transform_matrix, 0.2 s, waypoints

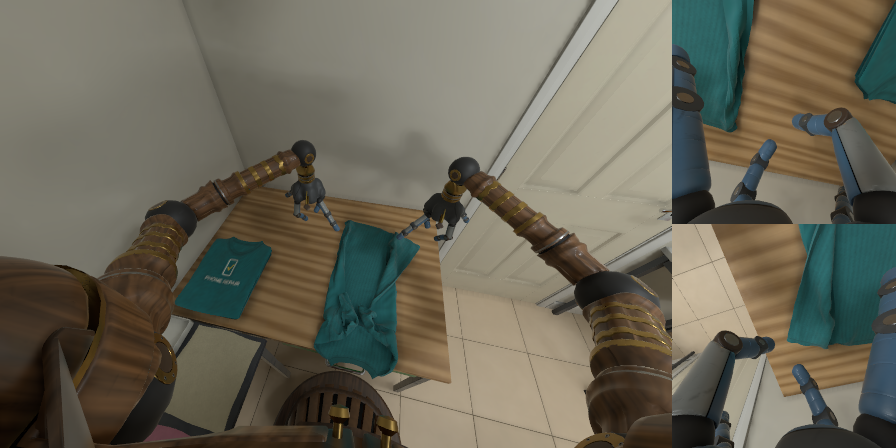R 725 -256 980, 0 0 -100, 89 45 0, 44, tips 0 -32 179, 146 0 158, 0 32 179, -146 0 157. L 732 237 979, 0 0 -100, -86 51 0, 40, tips 0 30 179, 145 0 159, 0 -30 179, -145 0 159. Base. Head 11 49. Camera 115 14 1662, 64 12 -76, 18 -98 0
right matrix: -0.453 0.892 0.001 0.725 0.892 0.453 -0.003 -0.256 -0.003 0.000 -1.000 0.980; gripper: 0.044; thumb: 0.000 -0.032 0.179; index: 0.146 0.000 0.158; middle: 0.000 0.032 0.179; ring: -0.146 0.000 0.157
left matrix: -0.513 -0.858 0.000 0.732 -0.858 0.513 0.002 0.237 -0.001 0.001 -1.000 0.979; gripper: 0.040; thumb: 0.000 0.030 0.179; index: 0.145 0.000 0.159; middle: 0.000 -0.030 0.179; ring: -0.145 0.000 0.159
base: 0.000 0.000 0.000
head: 0.184 0.855

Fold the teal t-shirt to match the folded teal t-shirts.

right matrix: -0.452 0.892 0.002 0.725 0.892 0.452 -0.003 -0.256 -0.003 0.000 -1.000 0.957; thumb: 0.000 -0.031 0.179
left matrix: -0.513 -0.858 0.000 0.732 -0.858 0.513 0.001 0.238 -0.001 0.001 -1.000 0.956; thumb: 0.000 0.029 0.178; index: 0.146 0.000 0.157; ring: -0.146 0.000 0.158
